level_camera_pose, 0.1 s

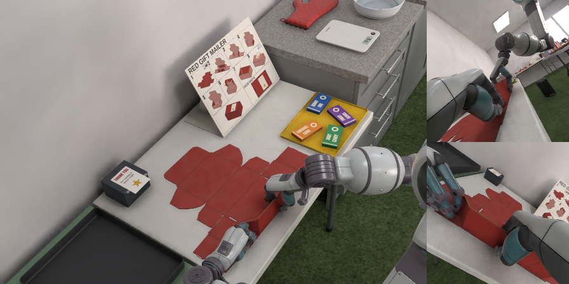R 109 1315 1042, -1 100 0, -81 -1 58, 0, tips 21 52 150, 29 69 153, 6 69 152. L 3 1307 916, 36 71 61, -35 71 -61, 0, tips 20 -51 152, 31 -64 154, 6 -61 153. Base. Camera 1338, -6 69 72, 100 8 0
R527829511499600500419499558000t500500500i500500500m500500500 L501827479536571561465571439000t500500500i500500500m500500500 B500500500

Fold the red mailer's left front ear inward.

R528831510500600500419500558000t505524489i500481492m500492496 L500827489536571561465571438000t500502500m500498501
